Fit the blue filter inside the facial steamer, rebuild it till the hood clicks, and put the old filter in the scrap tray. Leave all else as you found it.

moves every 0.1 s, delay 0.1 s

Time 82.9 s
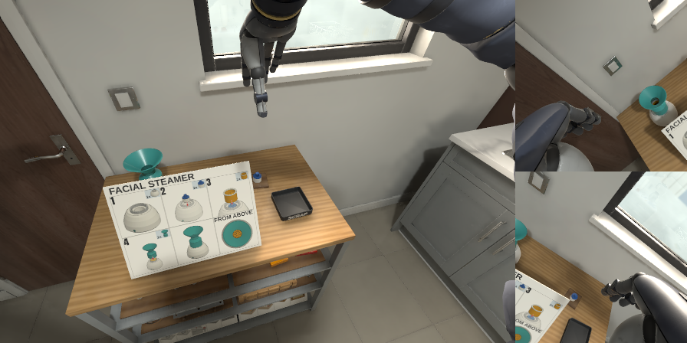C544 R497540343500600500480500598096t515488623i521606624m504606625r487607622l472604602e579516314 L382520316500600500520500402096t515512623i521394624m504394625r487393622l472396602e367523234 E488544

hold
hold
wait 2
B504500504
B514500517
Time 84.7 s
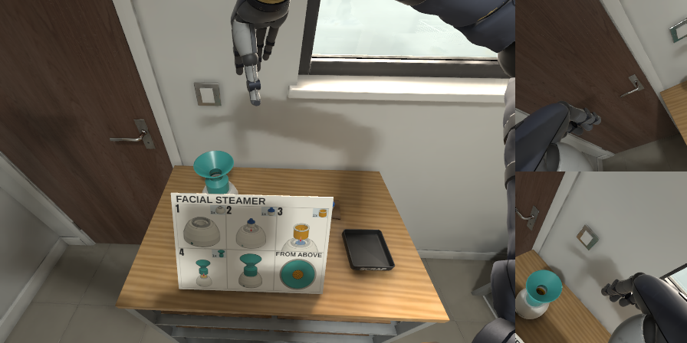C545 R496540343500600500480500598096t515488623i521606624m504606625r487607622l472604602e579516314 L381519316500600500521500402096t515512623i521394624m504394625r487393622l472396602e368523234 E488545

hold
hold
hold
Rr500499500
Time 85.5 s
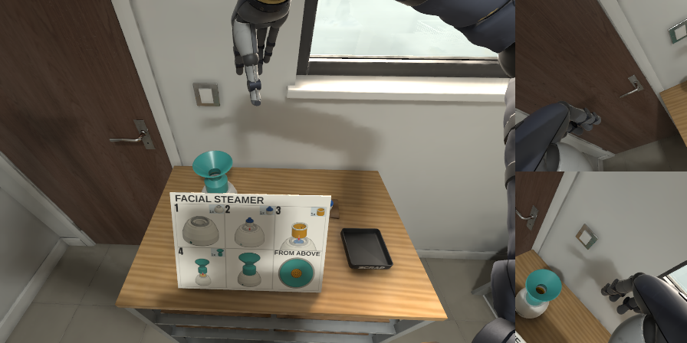C545 R496540343500600500480500598096t515488623i522605624m505606625r488567616l474579609e578516315 L381519316500600500521500402096t515512623i521394624m504394625r487393622l472396602e367523234 E488545

Rl505474456
Rr501499488l500497474
Rr500500498l500500492
R502500500r500500498 L502500500
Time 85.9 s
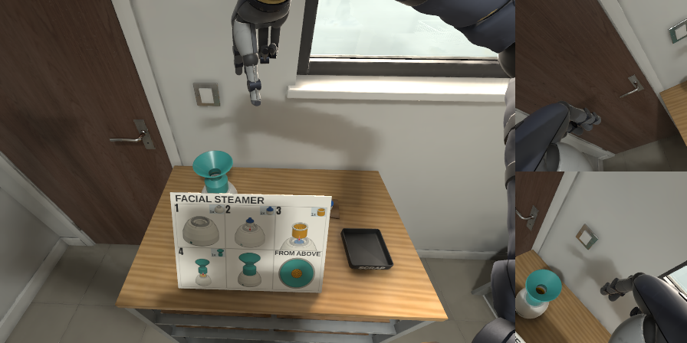C545 R496540343500600500480500598096t515488623i523606624m506606625r490540570l479539564e579516314 L381519316500600500521500402096t515512623i521394624m504394625r487393622l472396602e368523234 E488545

R507505504500499500500r500501497l500500496 L503506506500500498500
R512512509500497500500r500500498l500501497 L505514514501500496500
R518521515500495500500r500500498l500501497 L507523523502500494500
R522528519500494500500 L509530529502500492500
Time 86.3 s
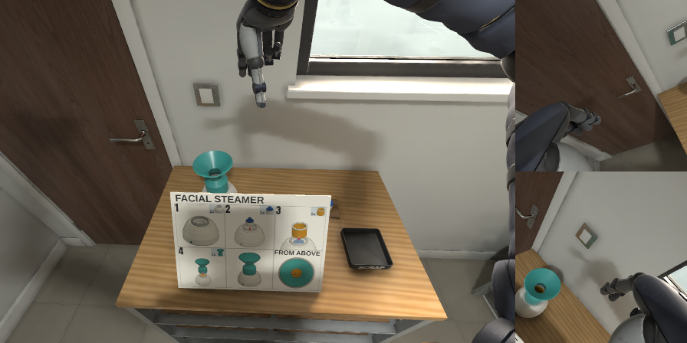C545 R500543346500600500477500597096t515488623i523606624m506606625r490541567l478539560e584521315 L383523320504600501521500402096t515512623i521394624m504394625r487393622l472396602e367525236 E488545

R523534522500493500500 L512536533502500490500
R521538522500492500500 L513538534502500490500
R518540522500492500500 L513540532503500490500e498513509
R515542522500493500500 L513541530503500489500e498513507
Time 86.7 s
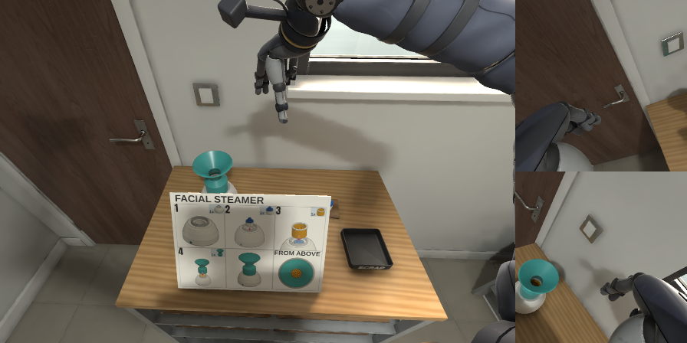C545 R509559355500600500466500594096t515488623i523606624m506606625r490540566l478539560e594532313 L388539334518598503520500402096t515512623i521394624m504394625r487393622l472396602e366530240 E488545

R513543522500493500500 L514543528503499489500e498515507
R511543521500492501500 L515544527503499489500e499514509
R509544521500492501500 L517545525503500490500
R508545521501493500500 L518545524503500490500
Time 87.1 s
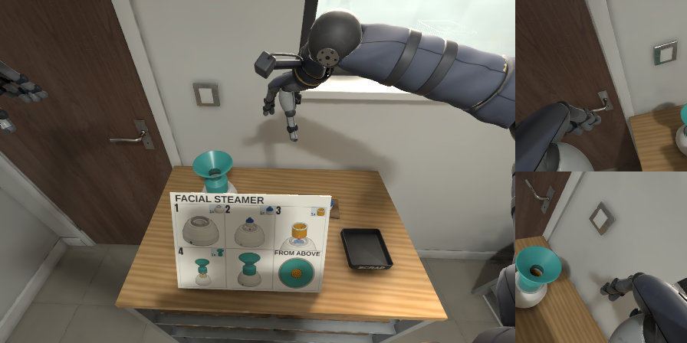C545 R514577364500600499456501590096t515488623i523606624m506606625r490540566l478539560e600543313 L395557346533594507521500402096t515512623i521394624m504394625r487393622l472396602e366536244 E488545

R506545521501493500500 L519545523503500489500
R505545520500493500500 L519545523502500489500
R504541518500493501500 L518545523502500490500
R503536515501494501500e498513501 L518545523503499490500e505516518
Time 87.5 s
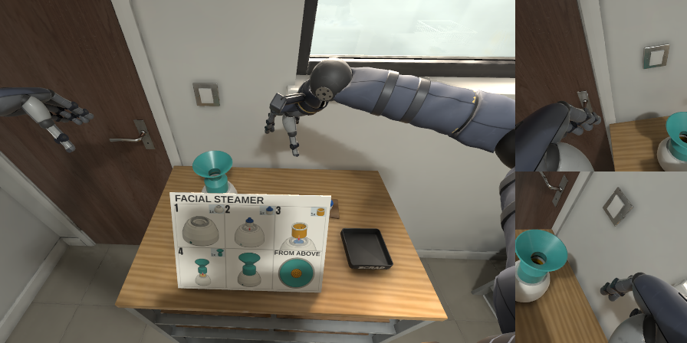C545 R517596373500600499446501584096t515488623i523606624m506606625r490540566l478539560e600552313 L404576356547588509520499402096t515512623i521394624m504394625r487393622l472396602e367544251 E488545

R502527511501496500500 L518546523503499489500
R501517507500498500500 L518546522503500489500
R500508503500499500500 L518546520503500490500
L519546519503499490500
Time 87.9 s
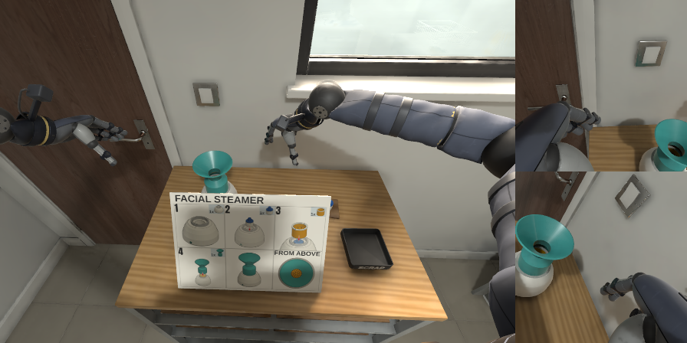C545 R517607377500600500442500581096t515488623i523606624m506606625r490540566l478539560e599555314 L412596366560579512520500402096t515512623i521394624m504394625r487393622l472396602e370554259 E488545

R499499500 L519547517503499490500
L520548516502499490500
L521548515502499489500e518540515
L522548514503500489500e522544513
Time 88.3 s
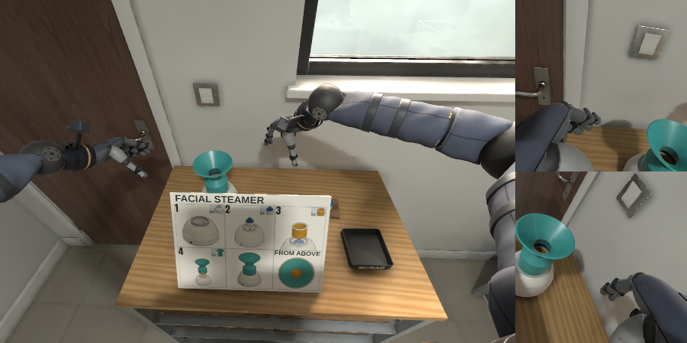C545 R517607378500600500441500581096t515488623i523606624m506606625r490540566l478539560e599555314 L421616373572568515521499402096t515512623i521394624m504394625r487393622l472396602e377570266 E488545

L522548514503500490500
L522548513503499490500
L520544512502499491500
L517538510502500492500
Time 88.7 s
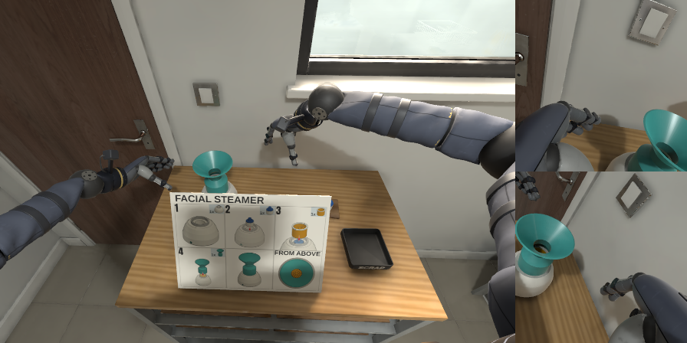C545 R517607378500600500441500581096t515488623i523606624m506606625r490540566l478539560e599555314 L431636379581556518521500402096t515512623i521394624m504394625r487393622l472396602e390591272 E488545

L513528507502500494500
L509519504501499496500
L504508502
hold
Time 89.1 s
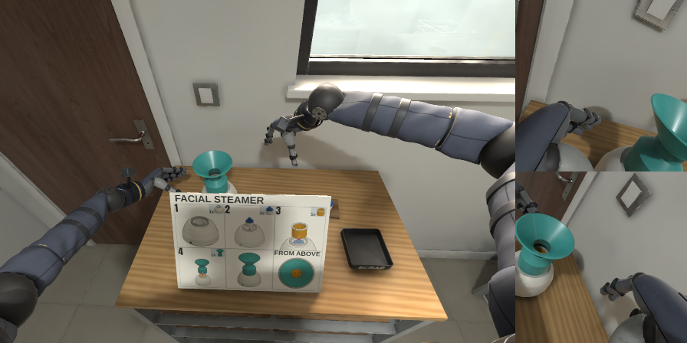C545 R517607377500600500441500581096t515488623i523606624m506606625r490540566l478539560e598555314 L436646382585548519521500402096t515512623i521394624m504394625r487393622l472396602e400599274 E488545

R500500499 L500500500
hold
R501500500 L502500501t500497501i500503501m500503500r500503500l500502501
L509501502t500492502i500504501m500502500
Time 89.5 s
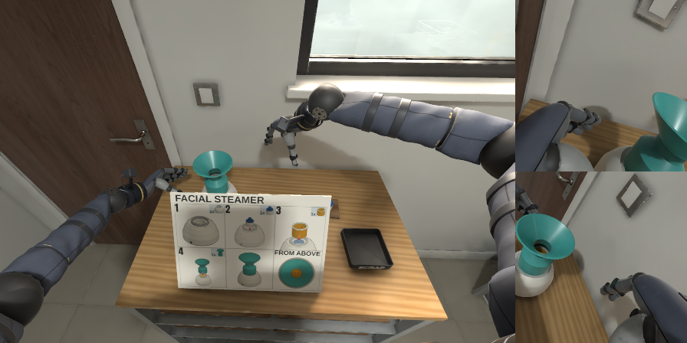C545 R517607377500600500441500581096t515488623i523606624m506606625r490540566l478539560e599555314 L436647382585548519522500402096t515512623i521394624m504394625r487393622l472396602e401599275 E488545

L518503503t500498501i500502501m500502500
L527504504m500501500
L533505505
L534505505e514501509
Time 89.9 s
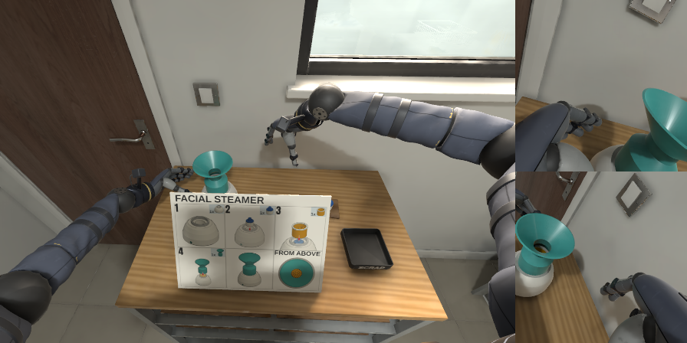C545 R517607378500600500441500581096t515488623i523606624m506606625r490540566l478539560e599555314 L445648384585549519522500402096t515509624i521397625m504396625r488396622l472398603e405600277 E488545

L531503506e513500509
L527501506
R499500500 L525500505
L520499504
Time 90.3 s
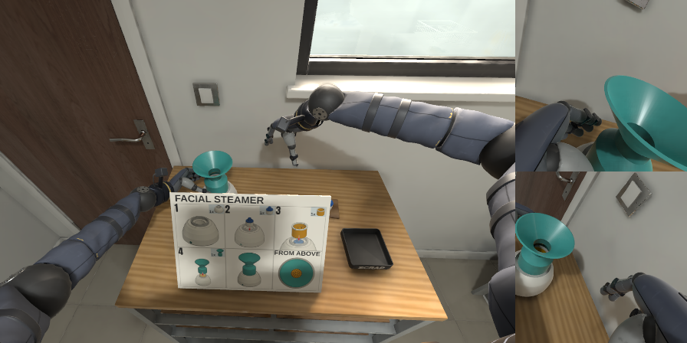C545 R517607377500600500441500581096t515488623i523606624m506606625r490540566l478539560e599555314 L457649386585549519522500402096t515509624i521397625m504397625r488396622l472398603e409601279 E488545

L516500504
L509500502
hold
hold
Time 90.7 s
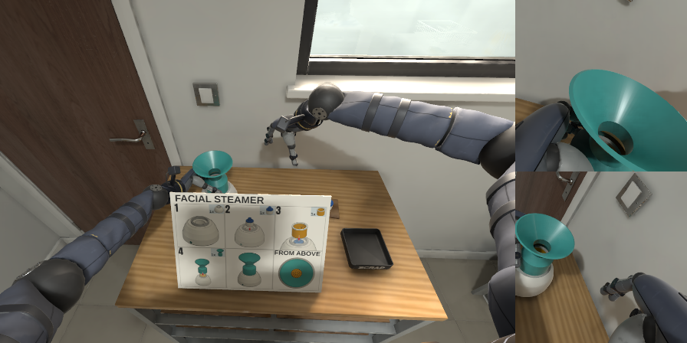C545 R517607378500600500441500581096t515488623i523606624m506606625r490540566l478539560e598555314 L464649388585549519522500402096t515509624i521397625m504397625r488396622l472398603e413601281 E488545

R500500499 L500500500
L501500500t500494500i500505500m500504500r500504500l500501501
Li500506500m500505500r500505500
Lt500494500i500505500m500505500r500505500
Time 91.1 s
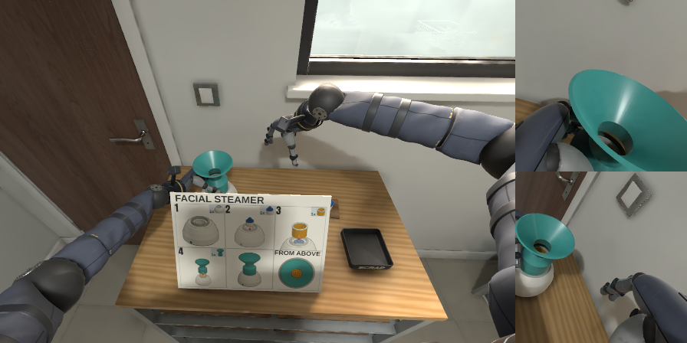C545 R517607377500600500441500581096t515488623i523606624m506606625r490540566l478539560e599555314 L464649388585549519522500402091t515506624i521401626m504399625r488398622l472398604e413601281 E488545

Lt500494500i500505500m500505500r500505500l500503502
Lt500494500i500505500m500505500r500505500l500503502
Lt500494500i500505500m500505500r500505500l500503502
Lt500494500i500499500m500505500r500505500l501503502
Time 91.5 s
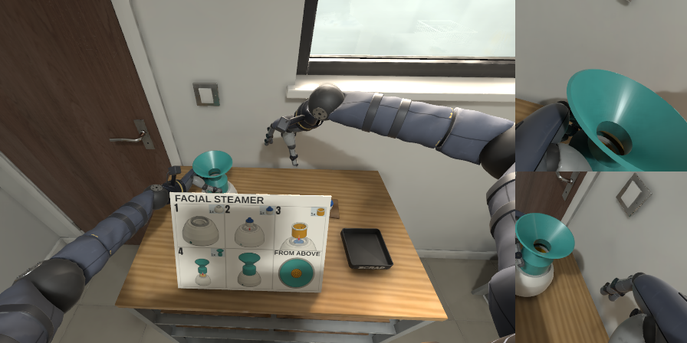C545 R517607377500600500441500581096t515488623i523606624m506606625r490540566l478539560e599555314 L464649388585549519522500402078t515499624i521406625m504405625r488405621l472401605e413601281 E488545

L499500499t500491501i500504501m500502500r500501500l501507503
R499499500 Lt501472499i500515501m500507500r500504500l500507503
Lt502455492i499525499m500512499r500507501
L499499500t503450488i499528498m500515499r500508501
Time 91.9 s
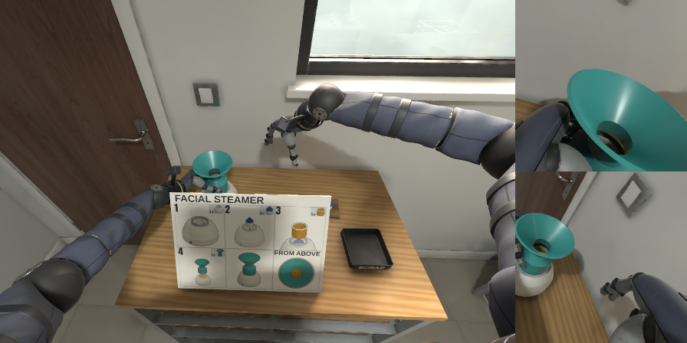C545 R517607378500600500441500581096t515488623i523606624m506606625r490540566l478539560e598555314 L464649388585549519522500402074t516495625i521407626m504406625r488405621l472409608e413601281 E488545

L499497500m500516499r500509501l500501500
L498494500r501508500
L499493500i500529498
L500492500t501453488
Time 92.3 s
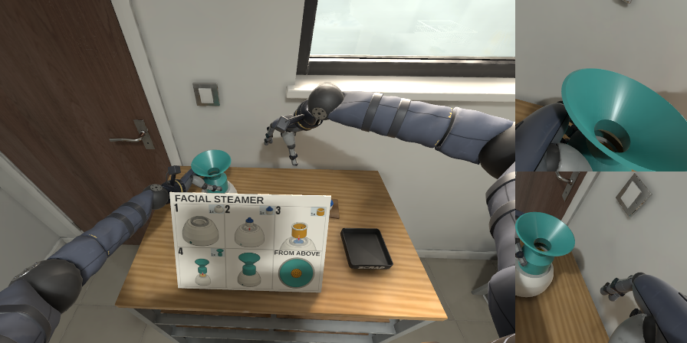C545 R517607378500600500441500581096t515488623i523606624m506606625r490540566l478539560e598555314 L463648387585549519522500402072t517493625i520407625m504406625r487405622l472410609e412600281 E488545

hold
R501500499 L501498500
hold
L501499500
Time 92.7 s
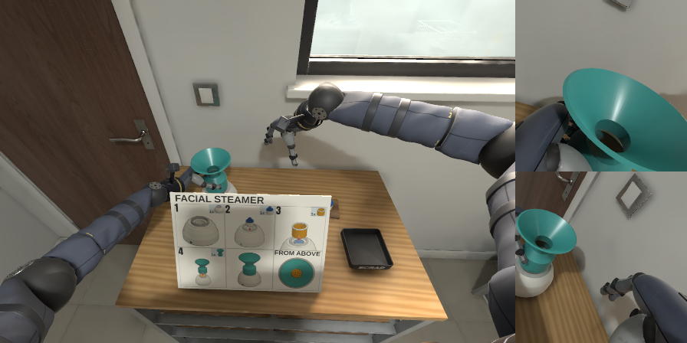C545 R517607377500600500441500581096t515488623i523606624m506606625r490540566l478539560e599555314 L464646388585549519522500402072t517493624i521407625m504406625r487405621l472410609e411599281 E488545

Rt500504501i500493501m500496500 L500498500
Rt500512501i500485501m500488500 L500490500
R499500500i501486501m500488500 L500479500
R492504501t500512500i501496500m500488500 L499469500
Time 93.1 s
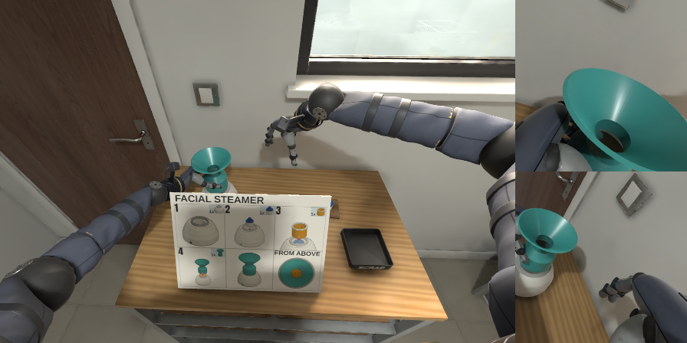C545 R517607377500600500441500581086t515496624i523594626m506598625r490540566l478539560e599555314 L464644388585549519522500402072t517493624i521407625m504406625r487405621l472410609e408596281 E488545

R483510502500501500500t500505500i500497500m500495500 L497465499500501500500e478473505
R472517505t500502500i500501500m501500500 L487466500500502500500t500453488r501509501e479473502
R463522507500502500500t500508501i500495500m500497500r500500499l501500499 L475471501500503500500e482481498
R456525508t500502500i500498500m500497500r500499500l501500500 L461479501500504500500e485490495
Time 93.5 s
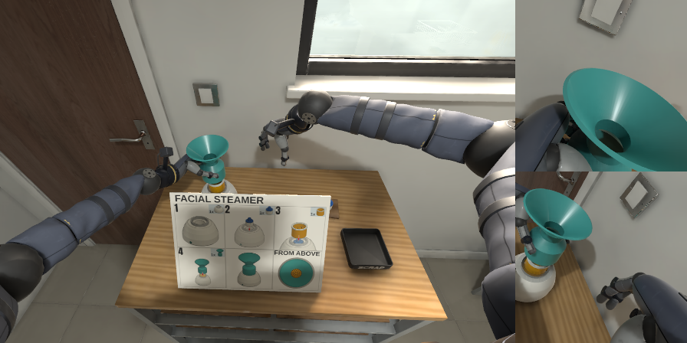C545 R508613379500600500442500582074t515503624i524591626m506592625r490540566l478539560e589558319 L460630388585549518520500402072t516494624i521407625m504406625r487405622l472410609e398587282 E488545

R454526508501502500500t500508500i500497500m500496500r500500499l500500499 L452485502500505500500
R454526507501503500500t500498500i500501500m500499500r500500501l500500501 L450489502500505499500
R456526507501503500500 L457491501500505499500
R456526508501503500500m500501500 L469493501500504500500
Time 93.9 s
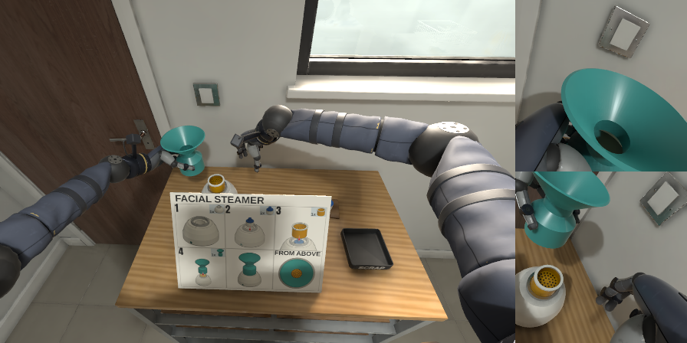C545 R489624383500600500445501584066t515508625i524588626m506588625r490540566l479539559e570564325 L441623388587548512514500401072t515494624i521407625m504405625r488405622l472410609e397585281 E488545

R456525508 L480494501
R458522507500502501500 L490497500500501500500
R462518507500502501500
R470512505501502500500
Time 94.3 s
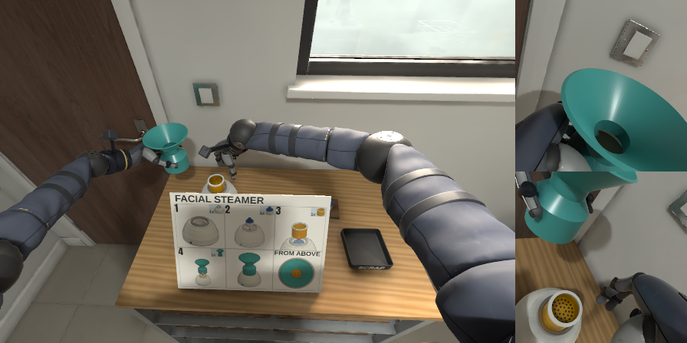C545 R471634386500600499448501585069t515505625i524589626m506589625r490540566l479539560e549570325 L433622388587548509510500401072t515494624i521407625m504405625r488405622l472410609e397584282 E488545

R480507503
R491503502
R498501501
hold
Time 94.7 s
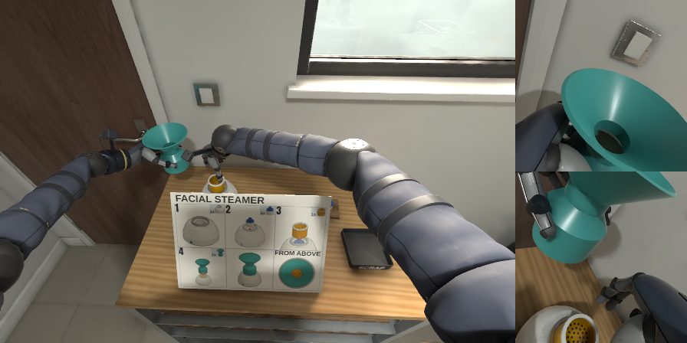C545 R463637387500600500449500586069t515505625i524589626m506589625r490540566l479539560e543571324 L433622389587548509511500401072t515494624i521407625m504405625r488405622l472410609e398584282 E488545

L500500500
hold
R500501500
R500507500
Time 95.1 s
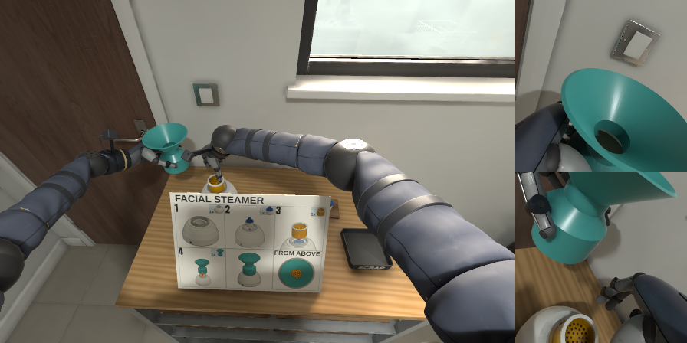C545 R463637387500600500449500586069t515505625i524589626m506589625r490540566l479539560e542571324 L433622389587548509511500401072t515494624i521407625m504405625r488405622l472410609e398584282 E488545

R500513500
R500518500
R499520500
R500519500
